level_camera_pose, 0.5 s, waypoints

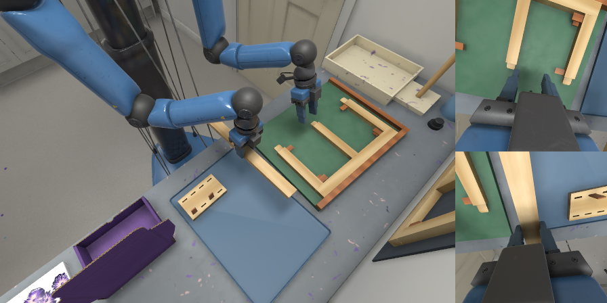R 31 654 387, 0 100 0, -75 0 -66, 36. L 256 658 524, 24 93 -28, -75 0 -66, 48. Base. Camera 776, -4 86 50, 100 4 0
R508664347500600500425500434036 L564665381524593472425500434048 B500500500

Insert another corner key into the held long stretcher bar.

R508663347500600500425500434026 L564664381 B460456498
